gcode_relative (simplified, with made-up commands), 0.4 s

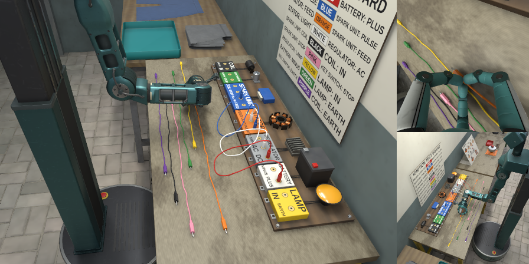R 386 169 18, 0 56 -83, 0 -83 -56, 4, tips 0 -9 134, 9 5 137, -11 6 137. Base. Camera 232 -894 755, 13 75 -65, 99 -14 3

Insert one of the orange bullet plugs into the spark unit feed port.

G91 G1 X0.2 Y0.4 Z17.4 A0.0 B0.0 C0.0 S0.0
M100 (thumb) 0.0 2.3 -0.6
M100 (index) -3.8 -1.4 -1.7
M100 (middle) 3.5 -2.3 -1.6
